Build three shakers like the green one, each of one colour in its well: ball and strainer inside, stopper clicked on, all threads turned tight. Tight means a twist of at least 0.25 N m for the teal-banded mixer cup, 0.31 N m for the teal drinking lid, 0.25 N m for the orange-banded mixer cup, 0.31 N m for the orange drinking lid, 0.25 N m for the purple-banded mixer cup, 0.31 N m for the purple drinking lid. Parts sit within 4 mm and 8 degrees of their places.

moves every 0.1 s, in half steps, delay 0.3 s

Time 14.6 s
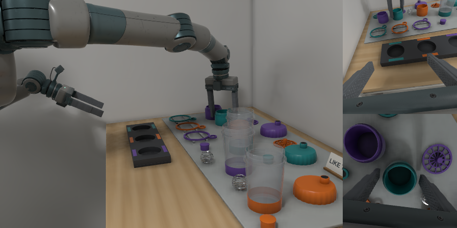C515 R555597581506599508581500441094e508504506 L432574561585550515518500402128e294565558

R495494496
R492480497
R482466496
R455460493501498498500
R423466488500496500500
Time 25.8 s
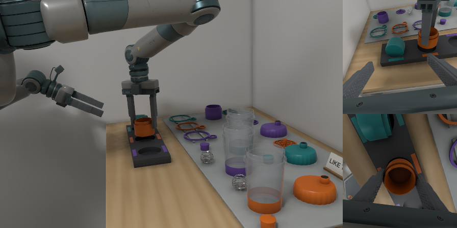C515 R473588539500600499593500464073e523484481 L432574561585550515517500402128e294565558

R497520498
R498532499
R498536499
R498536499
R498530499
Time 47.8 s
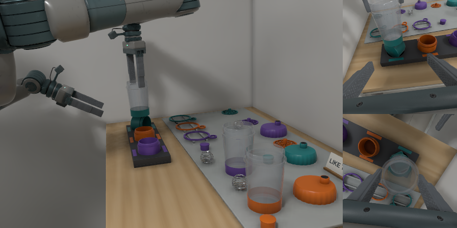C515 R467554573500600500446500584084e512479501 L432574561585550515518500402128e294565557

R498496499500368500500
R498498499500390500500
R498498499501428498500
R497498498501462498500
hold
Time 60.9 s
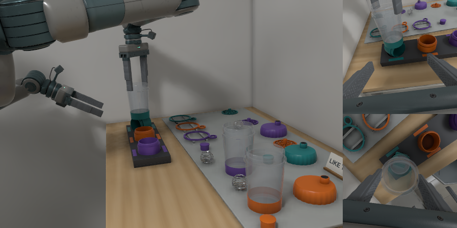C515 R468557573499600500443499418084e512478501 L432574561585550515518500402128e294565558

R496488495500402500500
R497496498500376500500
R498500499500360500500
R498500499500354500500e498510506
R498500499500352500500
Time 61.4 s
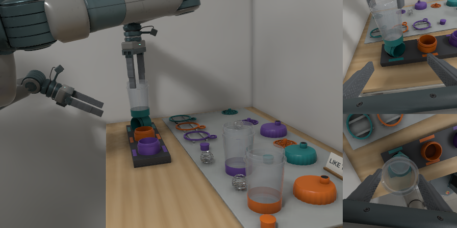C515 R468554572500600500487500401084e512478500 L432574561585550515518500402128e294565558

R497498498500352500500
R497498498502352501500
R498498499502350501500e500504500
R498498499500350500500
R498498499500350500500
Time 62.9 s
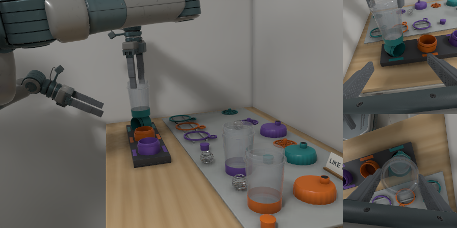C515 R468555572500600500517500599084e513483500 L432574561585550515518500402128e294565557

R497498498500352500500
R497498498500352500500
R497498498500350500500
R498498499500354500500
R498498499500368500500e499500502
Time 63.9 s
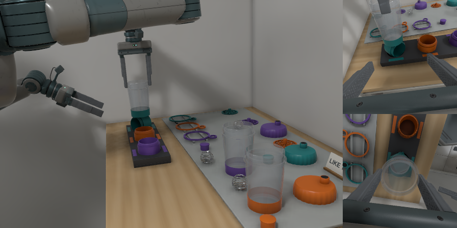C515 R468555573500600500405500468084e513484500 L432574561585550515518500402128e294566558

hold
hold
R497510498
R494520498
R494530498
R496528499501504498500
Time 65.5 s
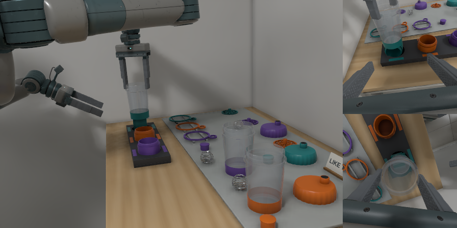C515 R467557573501600501416500554084e512485501 L432574561585550515517500402128e294565557

R498526499500654503500
R500526500502654504500
R500528500500654503500
R499528502500654503500
R500528500502654501500
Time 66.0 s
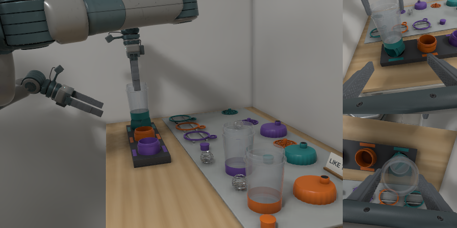C515 R467557573501600500507500600084e512484502 L432574561585550515517500402128e294565558

R503528500502654501500
R503528500502652501500e504508495
R503528500502652501500
R501528498502654501500
R502528497502654501500
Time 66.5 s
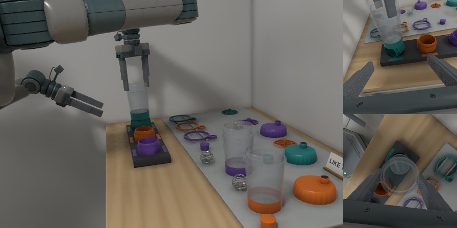C515 R467557573501600500586499551084e512485502 L432574561585550515518500402128e294565558

R502530497502654501500
R502530497502654501500e504508495
R502530497500652500500
R501530496500650500500
R501530496500648500500
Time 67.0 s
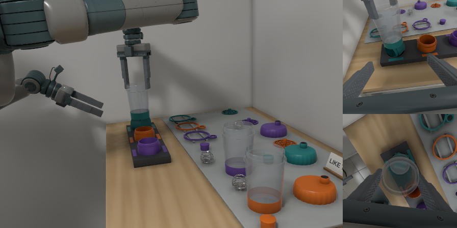C515 R467557573500600500579500439084e512484501 L432574561585550515517500402128e294565558

R501530496500646500500
R501530496500636500500
R499530494500622500500e502508497
R498530496500590500500
R500530497500554500500
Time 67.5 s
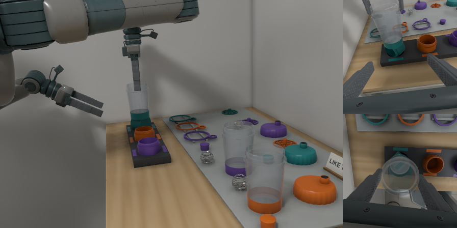C515 R468557573500600500487500401084e512484501 L432574561585550515518500402128e294565558

R500530497
hold
hold
hold
R500518497
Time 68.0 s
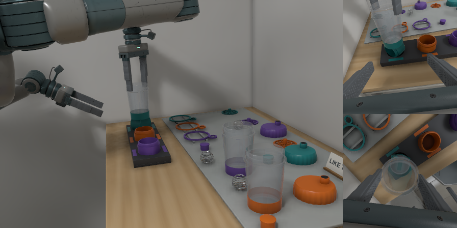C515 R468557573500600500443500418084e512483501 L432574561585550515518500402128e294565558

R500504497
R500492497
R500480497500496500500
R498480499501470498500
R497482498501438498500
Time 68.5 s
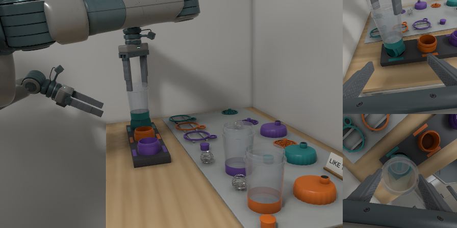C515 R468557573500600500442500419084e512483501 L432574561585550515518500402128e294565558

R498490496500402500500
R498496496500376500500
R498498499500360500500e498502503
R498498499500354500500
R498498499500352500500
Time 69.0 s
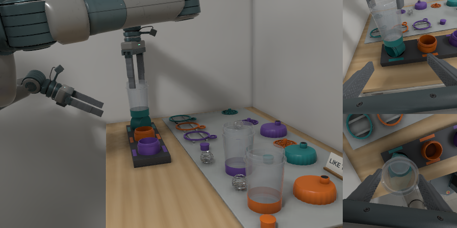C515 R468555572500600500477500403084e512482500 L432574561585550515518500402128e294565558

R497498498500352500500
R497498498502352501500
R498498499502350501500e498508506
R498498499500350500500
R498500499500350500500
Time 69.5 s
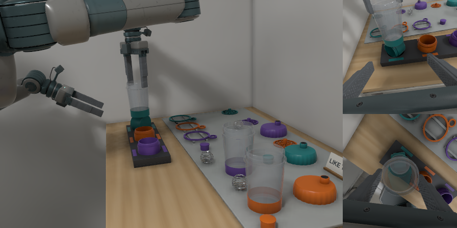C515 R468555573500600500580500439084e513483500 L432574561585550515518500402128e294566558

R497500498500350500500
R498498499500352500500e499504502
R498498499500352500500
R498498499500350500500
R497496498500350500500
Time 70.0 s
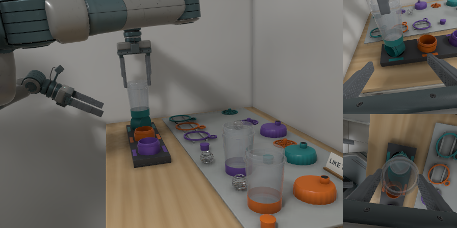C515 R468555573500600500595500532084e513484500 L432574561585550515518500402128e294565557

R497498498500350500500e499500502
R497498498500350500500
R498498499500350500500
R498498499500352500500
R498498499500352500500
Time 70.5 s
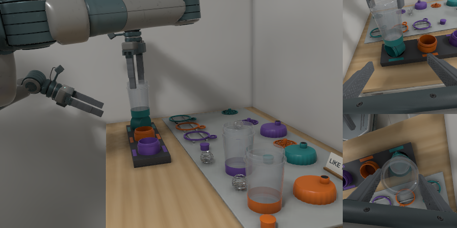C515 R468555573500600500506500600084e513485500 L432574561585550515518500402128e294565558

R498498499500350500500
R500498497500350500500e499500502
R498498496500350500500
R497496498500354500500
R497496498500368500500
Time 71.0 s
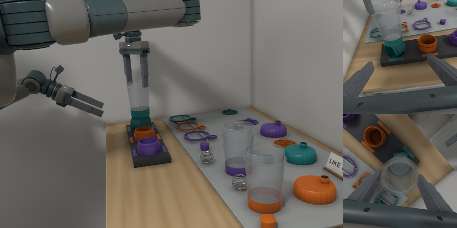C515 R468555573500600500421500561084e513486500 L432574561585550515518500402128e294565558

R498498499501390498500
R498498499501428498500
R498498499501462498500
hold
hold
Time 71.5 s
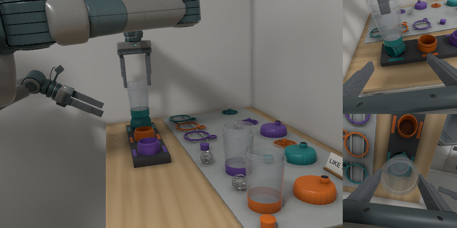C515 R468555573500600500404500472084e513487500 L432574561585550515518500402128e294565558

hold
hold
R496508495
R498520493500498500500
R499528492
R499530494500504500500
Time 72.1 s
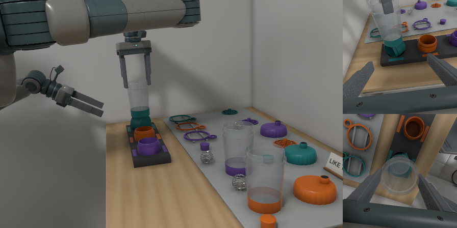C515 R468555573500600500407500462084e513487500 L432574561585550515518500402128e294565558

R499526494498530499500
R500526497497562500500e497510508
R500526497497598500500e495508506
R500526497497624500500e497510508
R498526496497638500500e496510505 Le500500500
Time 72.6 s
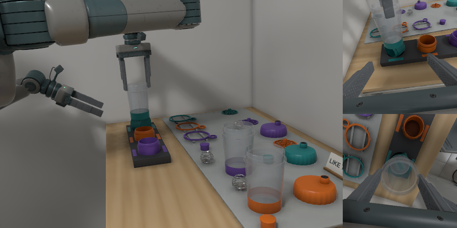C515 R467557572500600502405501469084e513488500 L432574561585550515517500402128e294565558

R498526496499644502500e499512502
R498526499500646500500e499510502
R502526501500650497500
R500528500500652500500
R497528500502654501500
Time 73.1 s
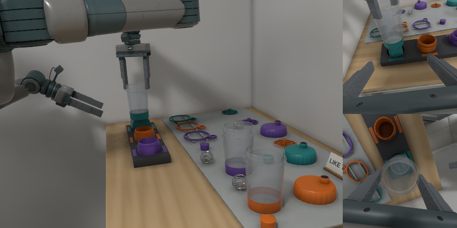C515 R467557572499600500416500554084e513488501 L432574561585550515518500402128e294565557

R497528500502654501500
R498528499500654503500e501512498
R500528500500654503500
R501530498500656503500
R501530498500656503500
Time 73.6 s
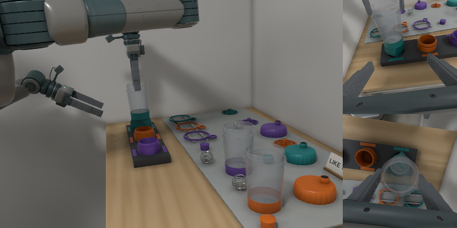C515 R467557573501600500495500600084e512488501 L432574561585550515517500402128e294565558

R501530498502656501500
R501530498502656501500
R502530497502654501500e504514495
R504530498503654502500e505512494
R504530495502654501500e504512495
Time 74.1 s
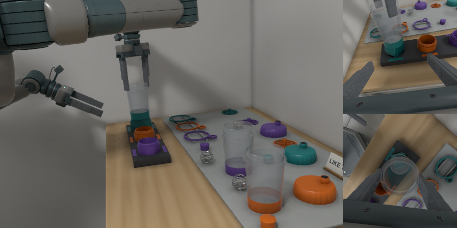C515 R467557573501600500585499552084e512488502 L432574561585550515518500402128e294565558

R505532496502656501500e504514495
R504532495502656501500
R504532495502654501500
R502532494502652501500
R502532494502650501500
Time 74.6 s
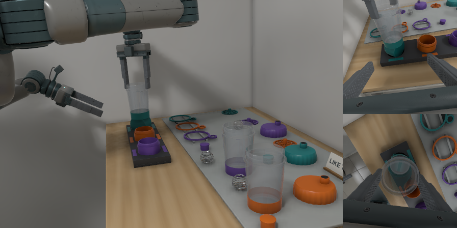C515 R467557573501600500580499441084e512487502 L432574561585550515518500402128e294565558

R502534494502648501500e502516497
R502534494502638501500e502512497
R502534494500624500500
R501534496500594500500
R501534496499556502500
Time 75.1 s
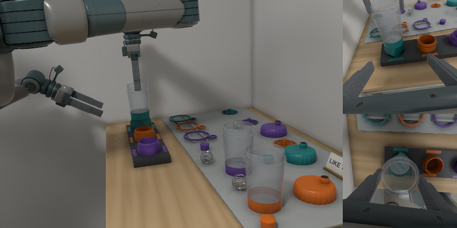C515 R468557573500600500499500400084e513488501 L432574561585550515518500402128e294565558

hold
hold
hold
hold
R501520496500506500500
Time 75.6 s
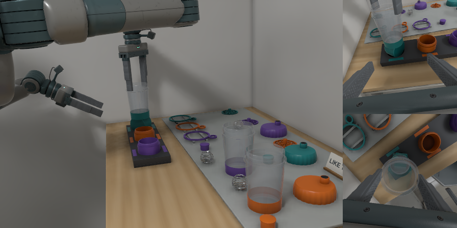C515 R467557573500600500445500416084e513487501 L432574561585550515518500402128e294565558

R501508496
R501494496
R501482496500498500500
R501480496500472500500
R498482496500438500500
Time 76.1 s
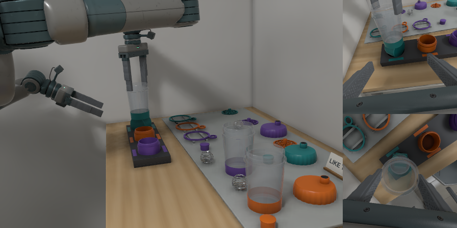C515 R468557572500600500443500418084e513487501 L432574561585550515518500402128e294565558

R498490496500402500500
R497496498500376500500e499498502
R498500499500360500500
R498498499500354500500
R498498499500352500500
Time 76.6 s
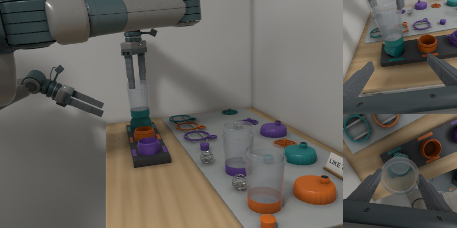C515 R468555572500600500477500403084e513486500 L432574561585550515518500402128e294565558

R498498499502352501500
R497498498502352501500
R497498498502350501500e499500502
R498498499500350500500
R498498499500350500500
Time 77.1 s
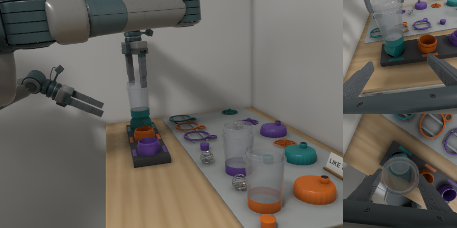C515 R468555572500600500566500424084e513487500 L432574561585550515518500402128e294565558

R498498499500352500500
R497498498500352500500
R497498498500352500500
R497498498500350500500e499500502
R498498499500350500500
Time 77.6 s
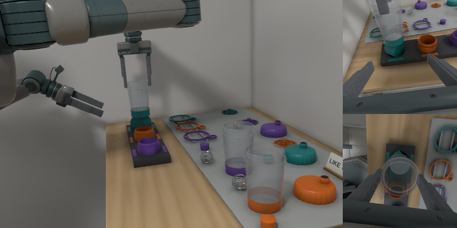C515 R468555572500600500598500522084e513487500 L432574561585550515518500402128e294565558

R498498499500350500500
R498498499500350500500
R498498499500352500500
R497498498500352500500e499500502
R498498496500352500500
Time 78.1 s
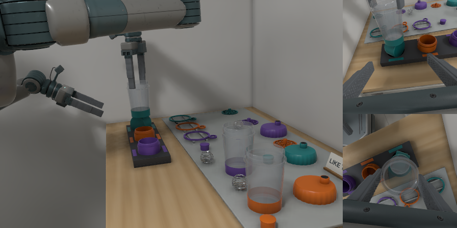C515 R468555572500600500527500596084e513488500 L432574561585550515518500402128e294565558

R497498498500350500500
R498498499500350500500
R498498499500350500500
R498498499500354500500e499498502
R498498499500368500500
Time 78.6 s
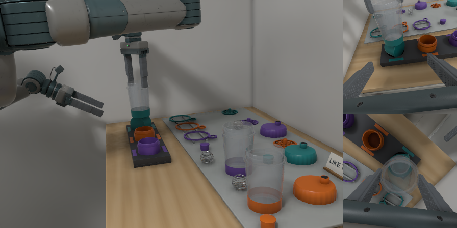C515 R468555572500600500421500561084e513488500 L432574561585550515518500402128e294566558

R498498499500390500500
R497498498501428498500
R497498498501462498500
hold
hold
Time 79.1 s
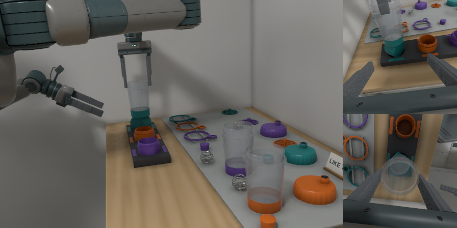C515 R468555572500600500404500472084e513488500 L432574561585550515517500402128e294565558

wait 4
R500498497
hold
hold
hold
R498478499
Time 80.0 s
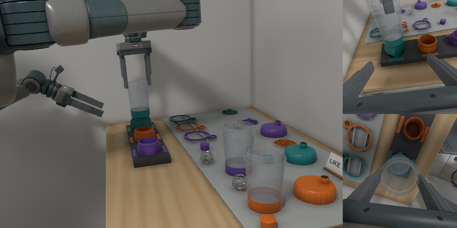C515 R468555572500600500408500462084e513488500 L432574561585550515518500402128e294565558

R506460495500504500500
R542454482500528500500
R584462464500558500500
R623480449500584500500
R646496439500598500500
R657508435500604500500e547508400
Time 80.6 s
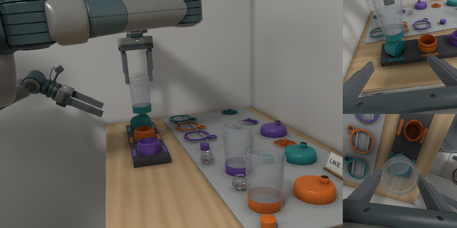C515 R474549570500600500403500475084e516486495 L432574561585550515517500402128e294565558

R659516436500606500500e540504402
R659520436498606499500
R656522436498606499500
R656526436500606497500
R656530436500606497500
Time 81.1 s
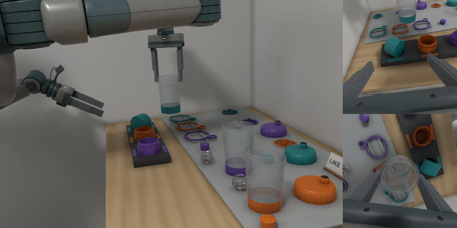C515 R503551558499600500408499540084e524487478 L433574561585550515517500402128e294565558

R654534435501606498500
R653538437501606498500
R646548439500604497500
R633554446500596497500e503514480
R598560459500576497500
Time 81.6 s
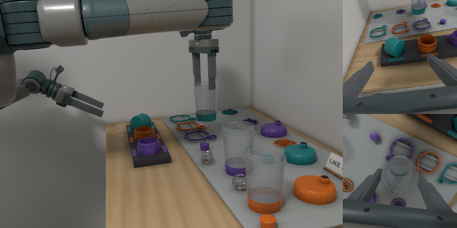C515 R539558544499600500469500595084e529490459 L432574561585550515518500402128e294565558

R558558474501550498500
R524550488501526498500
R506538495
R500522497
R497510500500502500520
